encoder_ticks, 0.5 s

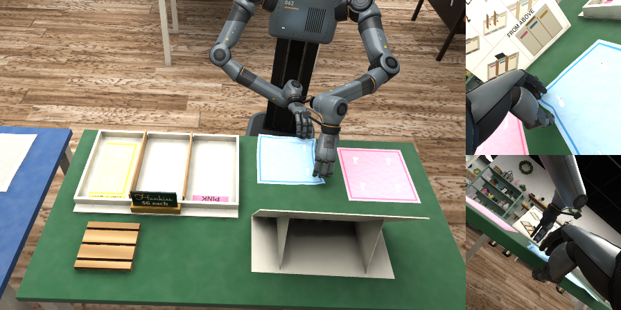R joints 37 30 -84 96 -53 -65 108, 528 82 806, 72 20 -66, 64 18 75, 41, tips 17 16 124, 26 74 124, 6 73 124, -15 77 121. L joints 55 36 -54 78 39 -70 55, 714 137 836, -8 0 -100, -99 -8 8, 46, tips 17 -16 123, 27 -81 125, 6 -77 124, -15 -77 121. Torso joints 590. Base. Camera 1618 -32 1825, -66 -10 -74, -20 98 4
2467,2387,1094,3144,1444,1309,3276,41,17,16,124,26,74,124,6,73,124,-15,77,121,2678,2461,1430,2939,2488,1247,2670,46,17,-16,123,27,-81,125,6,-77,124,-15,-77,121,590,0,0,2048

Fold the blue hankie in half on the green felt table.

2492,2633,1147,3362,1725,1391,3160,44,17,16,124,26,76,124,6,76,125,-15,77,121,2617,2520,1444,3121,2463,1168,2739,44,17,-16,123,26,-77,125,6,-77,124,-15,-77,121,590,0,0,2048
